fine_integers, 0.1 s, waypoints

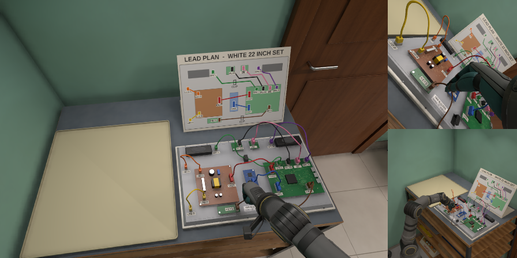R 512 148 931, 6 -1 -100, 99 14 6, 0, tips 12 36 106, 14 43 105, 5 38 53. Base. Camera 305 331 1601, 58 -7 -81, -12 -99 0
51206,14761,93139,20345,23311,520,0,1166,3576,10554,1394,4313,10548,513,3762,5342,0,0,0

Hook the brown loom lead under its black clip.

51954,14990,93014,17818,25116,597,0,1368,4805,10095,1595,3162,10083,518,3729,5323,-36,-36,1
